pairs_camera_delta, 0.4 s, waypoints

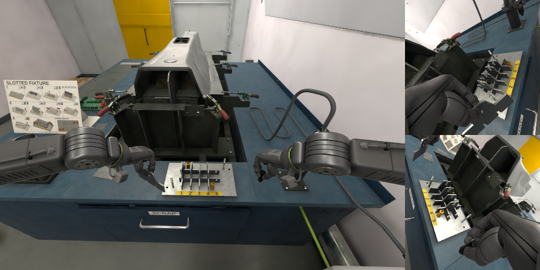R 180 121 470, -1 76 64, -50 -56 66, 5, tips 10 29 104, 19 42 103, 1 50 105, -8 36 47, -18 35 43. L -169 114 480, 1 76 64, -56 54 -63, 0, tips 13 -32 104, 19 -45 106, 5 -45 105, -8 -36 47, -18 -35 43. Base. Head 0 40. Camera 1334, 0 -76 -65

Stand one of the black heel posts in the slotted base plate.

R: position x=+1 y=+0 z=+1 grip=-5 thumb thumb_x=-3 thumb_y=+14 thumb_z=-6 index index_x=+0 index_y=-1 index_z=-1 middle middle_x=+3 middle_y=-14 middle_z=-7 ring ring_x=+0 ring_y=-1 ring_z=-1 little little_x=+1 little_y=-1 little_z=+0 | L: position x=+106 y=-28 z=+32 rotation rx=+1.4 ry=+21.7 rz=+16.7 grip=-1 thumb thumb_x=+3 thumb_y=-17 thumb_z=-7 index index_x=-2 index_y=+10 index_z=-5 middle middle_x=+0 middle_y=+6 middle_z=-3 ring ring_x=+0 ring_y=+0 ring_z=+0 little little_x=+0 little_y=+0 little_z=+0 | base forward=+0 left=+0 turn_left=+0.0 | head pan=+0.1 tilt=+0.0
